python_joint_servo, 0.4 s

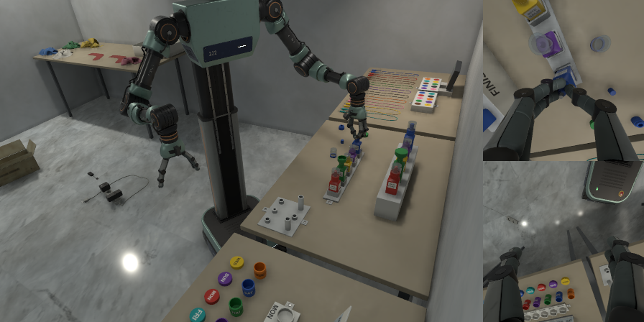R joints 0 38 109 39 -105 -90, 410 -386 222, 0 0 -100, -21 98 0, 126, tips 0 -75 146, 12 74 147, -12 74 147. L joints 4 32 85 32 -84 -1, 458 441 120, 9 0 -100, -99 -3 -9, 2, tips 0 10 146, 12 -5 145, -12 -12 147. Torso joints 901. Base. Camera 1404 -583 897, -76 35 -55, 47 88 -9
right.servo_j([0.001, 0.655, 1.911, 0.682, -1.836, -1.574])
right.gripper.move(0.126)
right.move_thumb(0.000, -0.075, 0.146)
right.move_index(0.012, 0.074, 0.147)
right.move_middle(-0.012, 0.074, 0.147)
left.servo_j([0.072, 0.562, 1.478, 0.563, -1.467, -0.017])
left.gripper.move(0.002)
left.move_thumb(0.000, 0.010, 0.146)
left.move_index(0.012, -0.005, 0.145)
left.move_middle(-0.012, -0.012, 0.147)
torso.move(0.901)
base.move(0.000, 0.000, 0.000)

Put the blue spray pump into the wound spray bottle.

left.servo_j([0.076, 0.561, 1.474, 0.561, -1.468, -0.019])
left.gripper.move(0.011)
left.move_thumb(0.000, 0.016, 0.146)
left.move_index(0.012, -0.010, 0.145)
left.move_middle(-0.012, -0.016, 0.147)
